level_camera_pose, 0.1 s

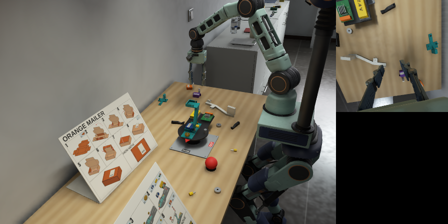R 138 705 1553, 1 100 -1, -93 1 36, 56. Base. Camera 865, -2 50 86, 100 4 0
R535676638501600499407501536056 B500500500

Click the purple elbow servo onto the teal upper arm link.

R535684652500600500407500536056
